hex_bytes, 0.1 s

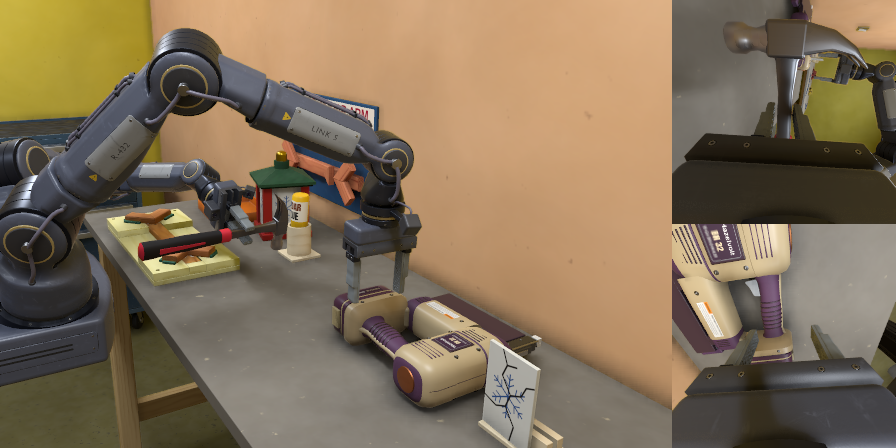R 72 413 932, -3 100 4, -88 -1 -48, 76. L -181 422 1235, 57 35 -75, 19 -94 -29, 25. Base. Camera 1411, 0 31 95, 100 -1 0

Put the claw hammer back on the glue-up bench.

8017FA8038008008004EA8057FE802800800800FDE8817B17FE
